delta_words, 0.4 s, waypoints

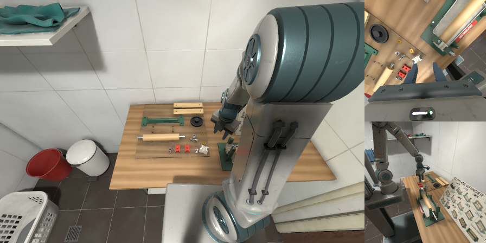R 180 580 383, 0 100 1, 71 1 -71, 40. Base. Camera 1567, 0 78 62, 100 0 0

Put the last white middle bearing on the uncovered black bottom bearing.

R left 22 down 43 away 5 cw 27 B500500500
